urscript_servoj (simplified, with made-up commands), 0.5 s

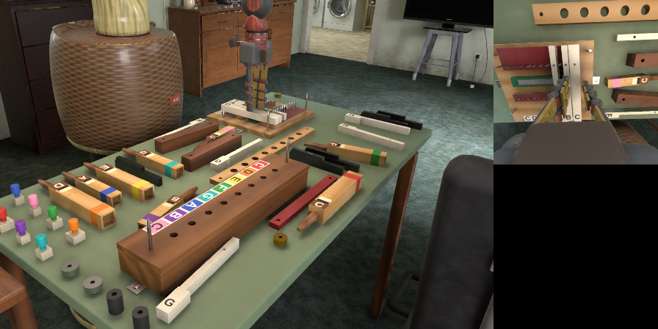R joints -4 13 44 107 0 16 19, 452 29 76, 0 0 -100, -27 -96 0, 28. Torso joints 265. Base. Camera 847 -1108 468, -31 84 -44, 93 35 3
servoj([-0.0650, 0.2252, 0.7720, 1.8589, 0.0063, 0.2770, 0.3296])
rq_move(202)
set_torso([0.265])
set_base([0.000, 0.000, 0.0000])

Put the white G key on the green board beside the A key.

servoj([0.1233, 0.1919, 0.6818, 1.8210, -0.0007, 0.4395, -0.1151])
rq_move(173)
